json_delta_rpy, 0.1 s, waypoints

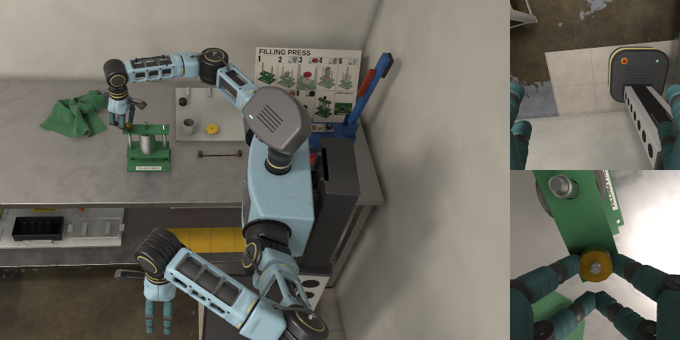R 535 -371 188, 0 0 -100, 23 97 0, 19, tips 18 -17 130, 19 18 131, -19 5 130, -19 -5 130. L 303 341 391, 0 0 -100, -1 -100 0, 112, tips 19 66 131, 19 -66 131, -19 -66 131, -19 66 131. Base. Camera 203 808 1450, -7 -63 -78, -99 -1 10

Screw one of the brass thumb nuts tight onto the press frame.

{"right": {"position": {"x": -9.2, "y": -11.2, "z": 0.3}, "rotation": {"roll": 0.0, "pitch": 0.1, "yaw": -49.7}, "grip": 0.04, "thumb": {"thumb_x": 0.2, "thumb_y": 25.1, "thumb_z": -12.9}, "index": {"index_x": 0.0, "index_y": -37.9, "index_z": -23.0}, "middle": {"middle_x": 0.0, "middle_y": -33.4, "middle_z": -26.0}, "ring": {"ring_x": 0.0, "ring_y": 33.4, "ring_z": -26.0}}, "left": {"position": {"x": -0.7, "y": -0.1, "z": 0.1}, "rotation": {"roll": 0.0, "pitch": -0.1, "yaw": 0.0}}, "base": {"forward": 0.5, "left": 0.3, "turn_left": 0.0}}
